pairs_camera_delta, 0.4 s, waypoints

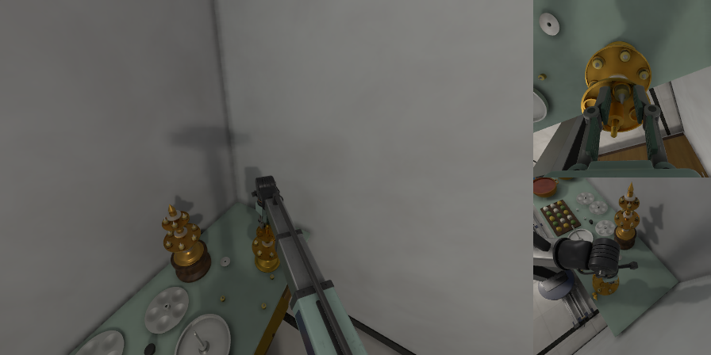R -7 219 854, 0 83 55, 81 -32 49, 30. Base. Camera 909, 0 -83 -56

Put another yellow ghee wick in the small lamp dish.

position x=+0 y=-11 z=-8 grip=+1
